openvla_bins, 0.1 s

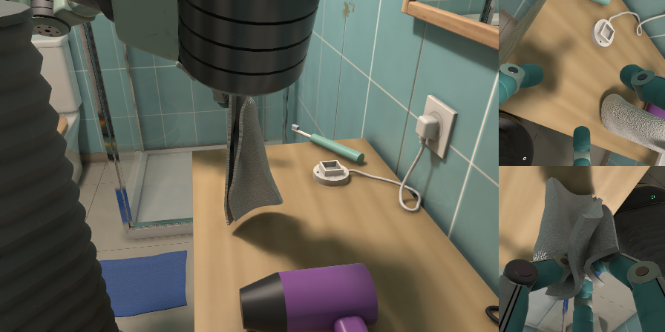R -28 -105 596, 2 86 51, -99 10 -13, 7, tips 0 -7 146, 8 8 147, -13 9 146. L -62 -203 798, 64 72 26, 73 -47 -49, 75, tips 0 46 147, 40 -23 147, -40 -23 147. Camera 1288, -2 -86 -51

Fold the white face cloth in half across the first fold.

126 128 129 128 147 141 74 128 128 128 128 128 128 128 128 128 128 128 128 128 128 128 136 128 128 128 128 128 128 128 128 128
